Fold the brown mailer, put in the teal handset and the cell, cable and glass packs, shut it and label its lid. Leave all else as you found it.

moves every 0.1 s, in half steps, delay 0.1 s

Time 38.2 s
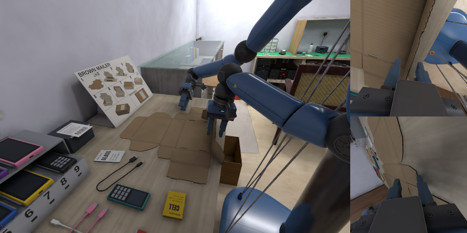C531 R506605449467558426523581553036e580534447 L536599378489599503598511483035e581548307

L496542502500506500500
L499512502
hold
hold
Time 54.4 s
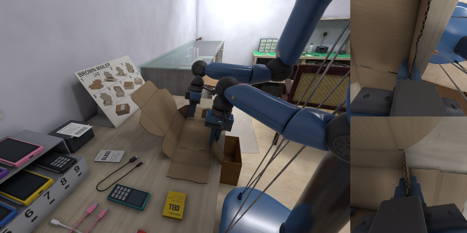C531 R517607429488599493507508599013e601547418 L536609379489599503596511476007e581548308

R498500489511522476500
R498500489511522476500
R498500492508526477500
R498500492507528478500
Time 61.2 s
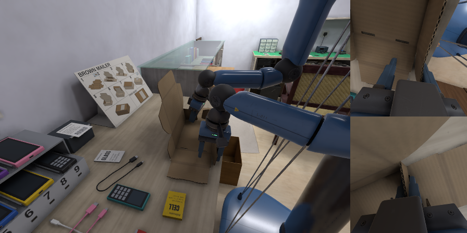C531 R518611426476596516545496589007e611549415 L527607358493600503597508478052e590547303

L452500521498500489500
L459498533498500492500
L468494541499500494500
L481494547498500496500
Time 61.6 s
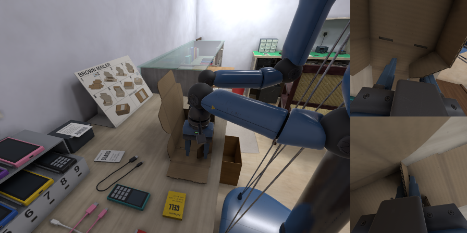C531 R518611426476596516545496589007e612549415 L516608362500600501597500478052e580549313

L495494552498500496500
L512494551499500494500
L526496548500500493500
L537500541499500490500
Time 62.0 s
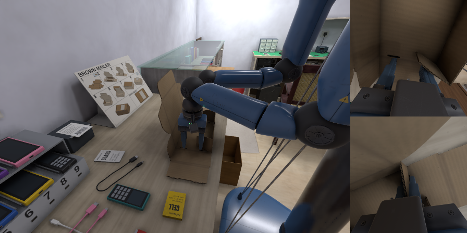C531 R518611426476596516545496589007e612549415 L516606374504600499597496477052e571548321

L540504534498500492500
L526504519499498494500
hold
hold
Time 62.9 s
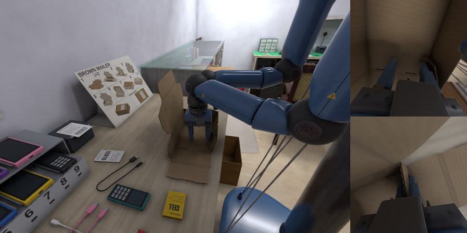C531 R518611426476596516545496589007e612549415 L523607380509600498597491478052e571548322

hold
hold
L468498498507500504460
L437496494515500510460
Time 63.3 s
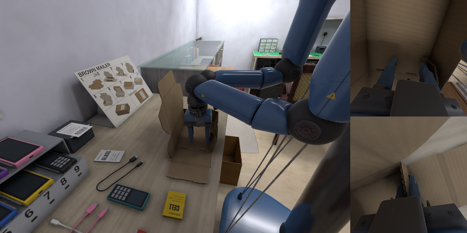C531 R518611426476596516545496589007e612549415 L523607380509600498597490478052e571548322

L435494486521500509460
L448494478524500504500
L462496460527500499500
L472498448530500494463
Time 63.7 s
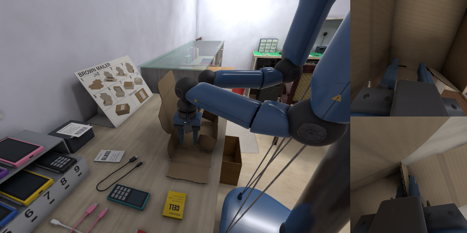C531 R518611426476596516545496589007e612549415 L509606376505599516597499477030e571548319

L475496443533498493500
L476496441530498494500
L475498440529496493500
L475502440528496490500
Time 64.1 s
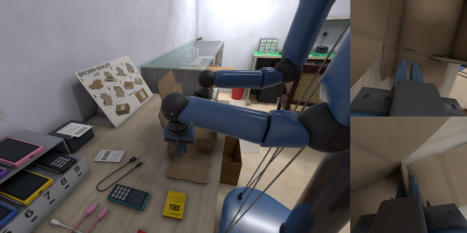C531 R518611426476596516545496589007e612549415 L504605365509592537597499478005e573549317

L466500449528494490500
L456498461527492489500
L448498478522492488500
L444500494518492490500
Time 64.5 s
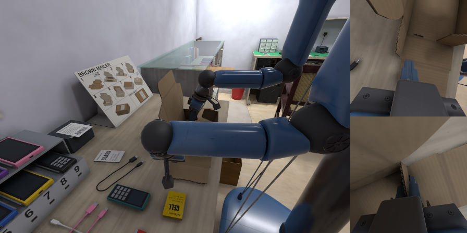C531 R518611426476596516545496589007e612549415 L495605353515579559598495483000e563548316

L452502521512494493500
L465504546505496496500
L480508563
L496510567
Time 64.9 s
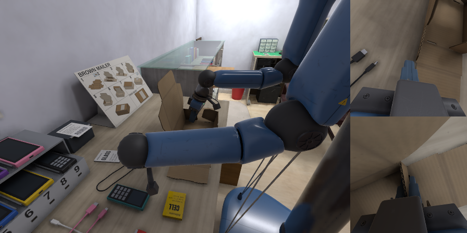C531 R518611426476596516545496589007e612549415 L486605357516574566599491485000e555546316

L518506538499494494500
L536502504498488489500
L540500490497482486500
L538498489495476482500
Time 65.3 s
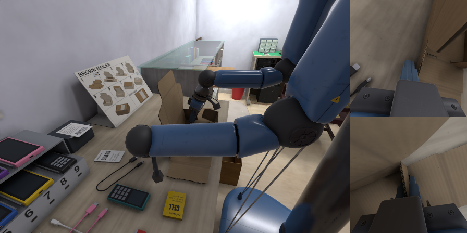C531 R518611426476596516545496589007e612549415 L489607366516574565599487490000e557546318

L535498494494474480500
R499512502 L531498501494474480500
L527498503493474481500
L524498504492474480500
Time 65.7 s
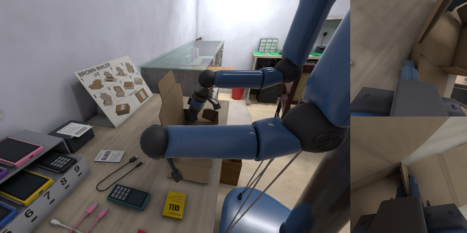C531 R518611426476596516545496589007e612549415 L497606364514574565596473510000e566548317

L521498504492472480500
L519498508492472483500
L519498510491472485500
L518498512490472486500
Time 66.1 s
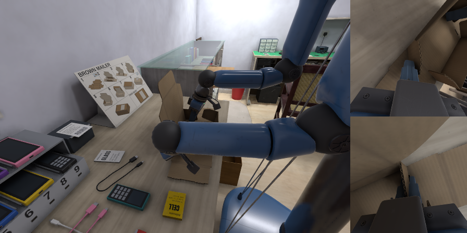C531 R518611425476596516545496589007e612549415 L502605365511577563586461532000e573549316

L516498515490472486500
L515498517490470486500
L514498519489470488500
L515500522488470490500
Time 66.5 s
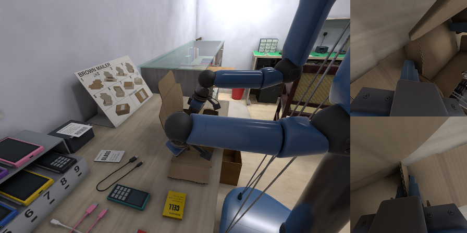C531 R518611426476596516545496589007e612549415 L506605368505581559572456554000e579549315

L511502524487470491500
L509502523487470491500
L507502526486470493500
L503502528486472493500
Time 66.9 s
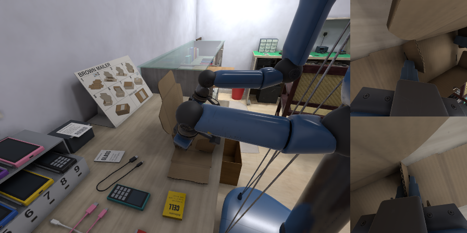C531 R518611426476596516545496589007e612549415 L509605374497587549551459576000e583548313

L498502532484472495500
L492500533483470496500
L489502536484472495500
L485502538484474495500
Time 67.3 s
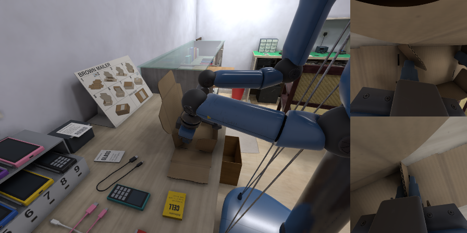C531 R518611426476596516545496589007e612549415 L508605381491593536531468590000e578549315

L489502524489484498500
hold
hold
L515478481506504494500
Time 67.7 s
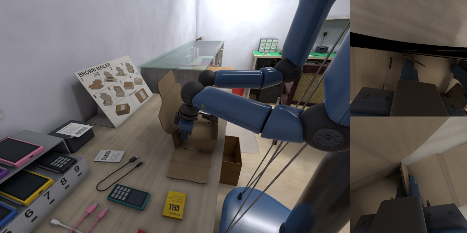C531 R518611426476596516545496589007e612549415 L506606385489595529522474594000e575549317

L529458459510508488500
L526450453516508487500
L518450454519506486500
L510456449520504487500
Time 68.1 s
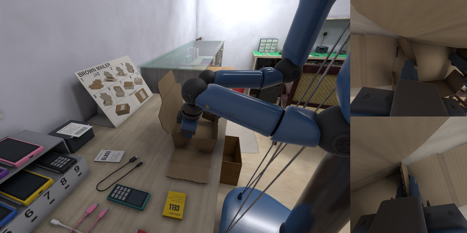C531 R518611426476596516545496589007e612549415 L512596376498592538524463590000e581549313

L504466443522504488500
L497476436523504491500
L490484428523502491500
L485492425522502493500
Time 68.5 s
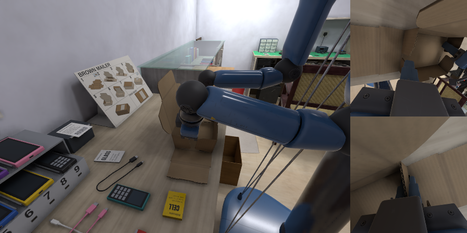C531 R518611426476596516545496589007e612549415 L512590365505585552523448583000e585548313

L482500426522502493500
R499512502494502508500 L482508429522502493500
R499512502492502509500 L481516430520500494500
R499510502489502509500 L484522434518500495500
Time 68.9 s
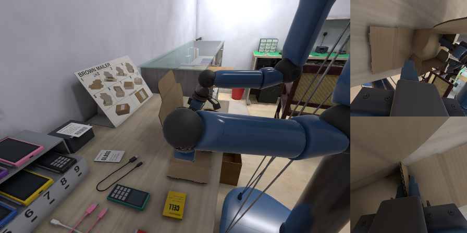C531 R518611426476596515545498589007e612549415 L509589348511575566520434572000e582549316

R497510501486502510500 L485528440518502495500
R498510499486502510500 L486540448519502493500
R498510499487502508500 L489550459515500491500
R498510499489502509500 L494560480511500491500
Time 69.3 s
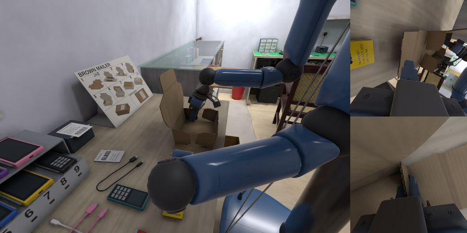C531 R518611426474596506545507589007e613549416 L506595335514563576518423561000e573549314

R498510499490502508500 L499562497508500491500
L502538504
L502512501
L500502500498500499500
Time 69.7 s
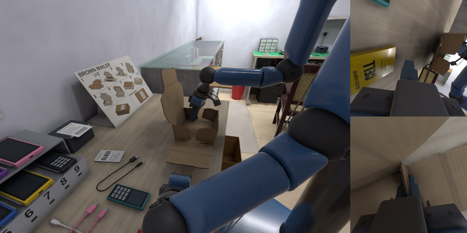C531 R518611426472596500545513588007e613549416 L505607332518556581513417555000e566548311

hold
hold
L502502523
L507502543503500499500
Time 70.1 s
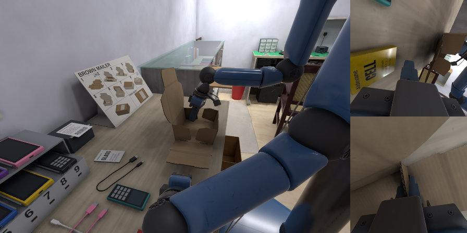C531 R518611426472596500545513588007e613549416 L505607332518557580512418555000e566548311

L512502551
L510500547
R498512499504502505500 L505490532503500499500
R499512497509502504500 L503480514
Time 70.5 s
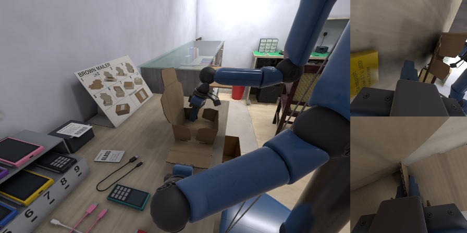C531 R518611426472596500545513588007e613549416 L508607343518556581512417554000e570548313

R499514497513502502500 L501478506503500499500
R499514497515502503500 L501476506504500498500
R499512497515502503500 L501476506504500498500
R500512500512502503500 L502478504503500499500
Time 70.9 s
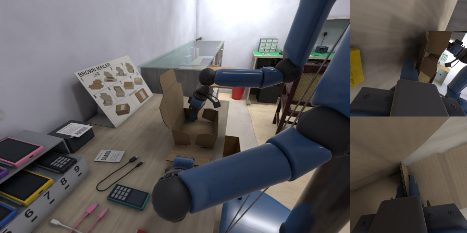C531 R518611426475596510545503589007e613549416 L508602345519554582511416553000e572549314

R500510500508502506500 L501486503
L501494503
hold
hold
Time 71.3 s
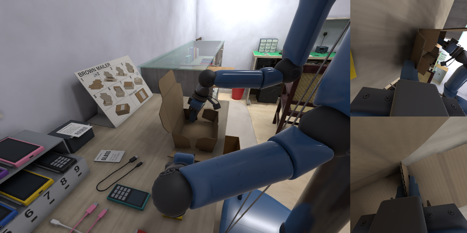C531 R518611426476596515545497589007e612549415 L509599346519553583511415552000e573549314

L499490504511500498540
L501482510519500496540
L502492516517500497540
L505502522511500498540
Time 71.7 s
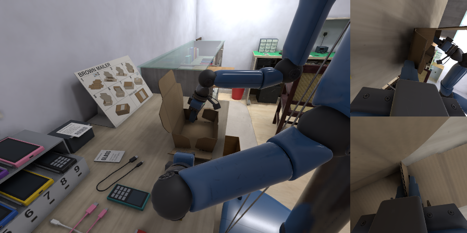C531 R518611426476596515545498589007e612549415 L509597347520546586510411545000e572549314

L506498530508500498540
L506488538508500498534
L507484540508500498500
L508488539507500497500
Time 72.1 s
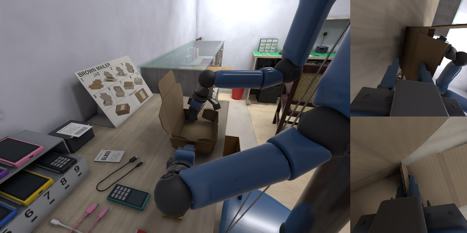C531 R518611426476596516545497589007e612549415 L510596354521539590509408538056e573549315

R500510500 L511492538506500499500
L511496538
L509500537497500501500
L508504534493500500500
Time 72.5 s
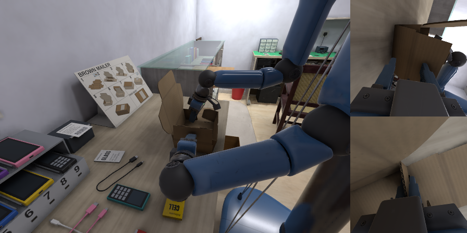C531 R518611426476596517545496589007e612549415 L513594362521536591508407535056e576549315

L510508533486500503500
L506508530481500507500
L505506525478498505500
R500510500498500506500 L503504521475498505500
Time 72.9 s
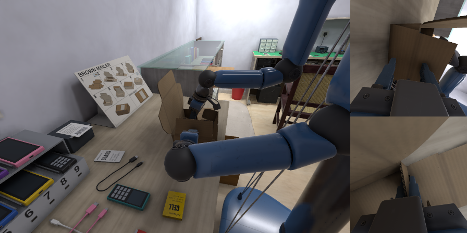C531 R518611426476596516545496589007e612549415 L514595369520547586511412545056e580549315

L502504518475500505500
L503506517477500506500
L503508517475500505500
L502508518475500505500
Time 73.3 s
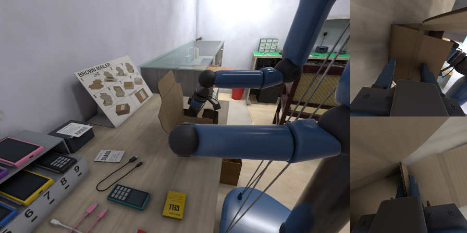C531 R518611426476596516545496589007e612549415 L515596372517561578513420559055e583548314

L501508517475500505500
L502508516475500505500
L501512513474500507500
L501518510475500505500
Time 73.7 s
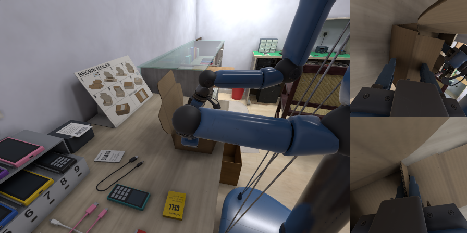C531 R518611426476596516545496589007e612549415 L516598376514577563517436575056e583548313

L500524507475500505500
L501532510475500505500
L502534511482500502500
hold
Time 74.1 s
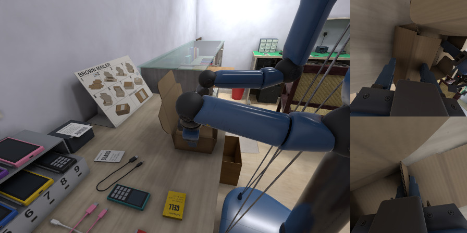C531 R518611426476596517545496589007e611548415 L516598376511585552520447582056e581548313

hold
L501526506
L500518500493498500500
L499512494
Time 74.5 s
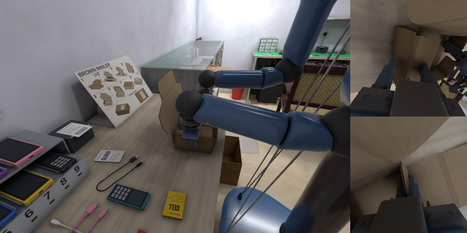C531 R518611426476596517545496589007e612548415 L515598376511585551520447583056e581549313

L499506490
L499498487496498499500
L498494484
L498490484498500499500
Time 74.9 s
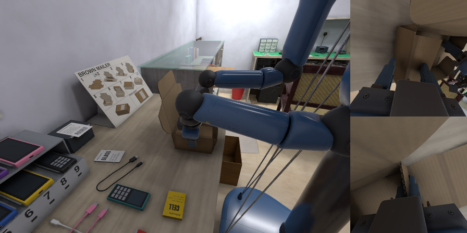C531 R518611426476596516545496589007e612549416 L515597374511585551519448583056e582549313

L499488487500500500500
L499492494
hold
hold
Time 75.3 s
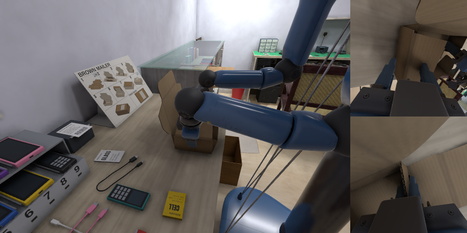C531 R518611426476596516545496589007e612549415 L515595372511585551519448583056e583549313

hold
hold
L499500502497500501482
L498500506492500502500
L499498509492500502500
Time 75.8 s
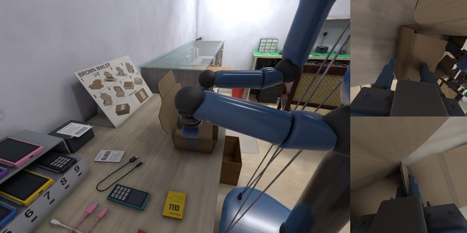C531 R518611426476596516545496589007e612549415 L515595372511586549519449584056e582548313

L500498512492500502500
L501504510492500502500
L500510507494500501500
L501514503494500501500
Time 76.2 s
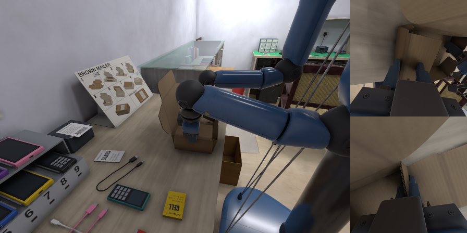C531 R518611426476596516545496589007e612549415 L515594374510589544520455587038e581549313

L500514500
L499516497496500499500
L501518496494500501500
L499518494492500502500
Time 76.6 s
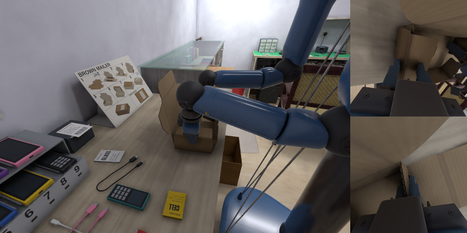C531 R518611426476596516545496589007e612548415 L515596374509590542520457588039e580549314

L499518494
hold
hold
hold
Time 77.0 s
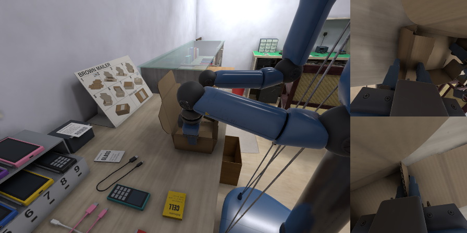C531 R518611426476596516545496589007e612549415 L515597374508591541521459589039e580549313

hold
hold
L499510497
hold
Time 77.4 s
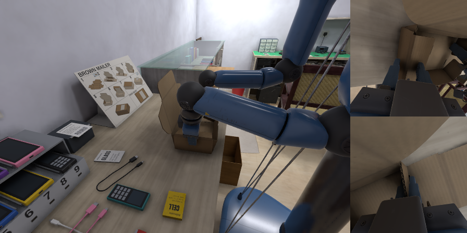C531 R518611426476596516545496589007e612549415 L515598374508591540521459589038e580549313

hold
R500510500498502506514 L500508500489500502483
R500510500498502506508 L501508503481500504500
L502510504476500503500
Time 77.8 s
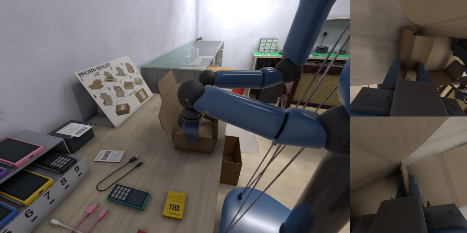C531 R518611426475595516545496589013e612549415 L515598374507594535521465591038e579549314

L501514503472500506500
L499516497471500505500
L499518497473500504500
L499520497482500502500
